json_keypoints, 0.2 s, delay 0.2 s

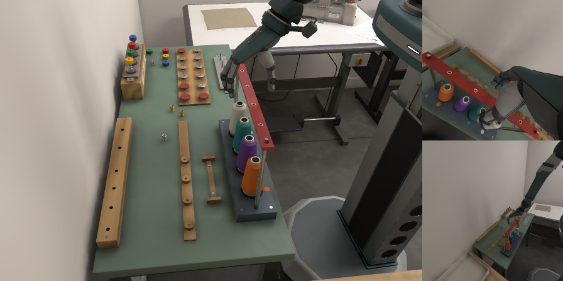R 484 57 1092, -11 11 -99, 99 -7 -12, 75, tips 15 2 125, 21 92 125, 4 92 125. Base. Camera 669 683 1513, -11 -74 -67, -99 14 0
{"arm": {"points": [496.8, 43.9, 1210.3, 436.7, 60.0, 1097.2, 531.0, 53.3, 1086.2], "thumb": [14.8, 1.8, 124.7], "index": [21.5, 92.1, 125.3], "middle": [3.8, 91.8, 125.4]}, "base": [0.0, 0.0, 0.000]}

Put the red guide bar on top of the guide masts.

{"arm": {"points": [469.5, 40.6, 1274.6, 405.7, 56.9, 1161.8, 508.0, 49.6, 1150.1], "thumb": [15.0, -2.6, 124.3], "index": [21.4, 95.5, 124.9], "middle": [3.9, 95.8, 125.2]}, "base": [0.2, 0.0, 0.000]}
